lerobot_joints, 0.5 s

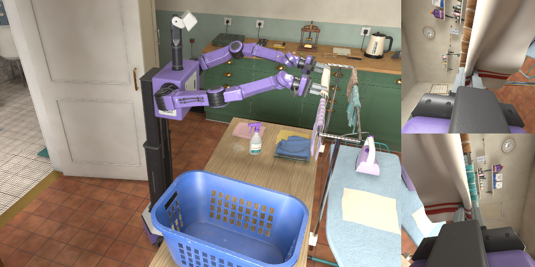R joints 103 9 88 43 -132 -44 -16, 849 -88 1341, 99 3 -16, 16 0 99, 17. L joints 118 17 49 48 -114 -22 -13, 860 213 1341, 99 -3 -16, -16 1 -99, 17. Torso joints 841. Base. Camera 733 -1700 2032, -26 81 -53, 95 30 -1
{"right_j1.pos": 102.6, "right_j2.pos": 8.5, "right_j3.pos": 88.0, "right_j4.pos": 43.1, "right_j5.pos": -132.4, "right_j6.pos": -43.9, "right_j7.pos": -15.9, "right_grip.pos": 18, "left_j1.pos": 118.3, "left_j2.pos": 17.3, "left_j3.pos": 48.7, "left_j4.pos": 48.1, "left_j5.pos": -113.5, "left_j6.pos": -21.5, "left_j7.pos": -13.1, "left_grip.pos": 18, "t1.pos": 841.5, "forward.pos": 0.0, "left.pos": 0.0, "turn_left.pos": 0.0}

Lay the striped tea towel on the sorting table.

{"right_j1.pos": 103.0, "right_j2.pos": 11.6, "right_j3.pos": 88.2, "right_j4.pos": 49.5, "right_j5.pos": -133.4, "right_j6.pos": -47.2, "right_j7.pos": -12.7, "right_grip.pos": 16, "left_j1.pos": 120.4, "left_j2.pos": 20.1, "left_j3.pos": 49.3, "left_j4.pos": 54.1, "left_j5.pos": -118.9, "left_j6.pos": -23.8, "left_j7.pos": -7.2, "left_grip.pos": 17, "t1.pos": 841.4, "forward.pos": 0.0, "left.pos": 0.0, "turn_left.pos": 0.0}
